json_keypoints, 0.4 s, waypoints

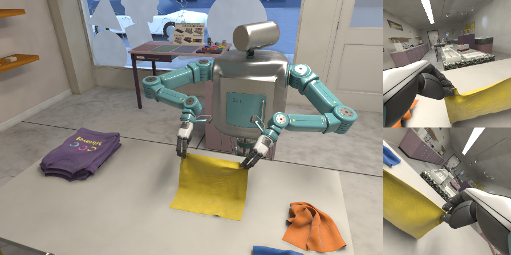R 581 -185 974, 33 -5 -94, 94 1 33, 0, tips 18 47 122, 25 55 125, 5 49 122. L 582 70 974, 29 -55 -78, -96 -17 -24, 0, tips 15 -42 125, 21 -49 125, 4 -46 126. Base. Camera 1457 180 1618, -82 -30 -48, -32 95 -4
{"right": {"points": [542.0, -178.6, 1087.7, 571.8, -184.6, 971.2, 590.7, -184.5, 977.7], "thumb": [18.0, 47.0, 121.7], "index": [25.3, 55.3, 124.6], "middle": [5.3, 49.5, 122.3]}, "left": {"points": [547.0, 135.5, 1068.5, 572.7, 68.0, 972.1, 591.8, 71.4, 976.9], "thumb": [14.6, -42.4, 124.5], "index": [21.3, -49.4, 125.4], "middle": [4.2, -46.1, 125.6]}, "base": [0.0, 0.0, 0.000]}

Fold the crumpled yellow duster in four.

{"right": {"points": [512.7, -178.6, 1062.5, 538.2, -184.4, 945.0, 557.4, -184.2, 950.8], "thumb": [19.3, 71.0, 107.5], "index": [19.3, 36.0, 115.1], "middle": [5.2, 43.9, 119.2]}, "left": {"points": [517.8, 136.8, 1043.1, 539.0, 68.6, 946.1, 558.3, 71.6, 950.4], "thumb": [19.9, -77.2, 105.9], "index": [18.3, -25.1, 112.9], "middle": [5.2, -34.1, 118.1]}}
